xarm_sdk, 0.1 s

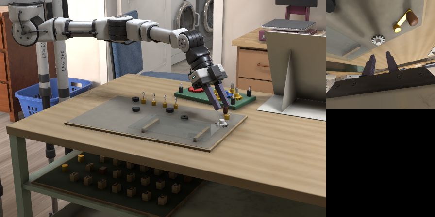R 961 383 78, 60 14 -79, -22 97 0, 31. Base. Camera 2261 -522 604, -83 45 -32, 48 88 -1
arm.set_servo_cartesian([961.2, 382.6, 77.5, 179.7, 37.9, -167.2])
arm.set_gripper_position(237)
base.move(0.0, 0.0, 0.0)

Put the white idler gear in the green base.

arm.set_servo_cartesian([962.3, 383.3, 59.3, 179.7, 37.9, -167.2])
base.move(-0.2, 0.2, 0.0)
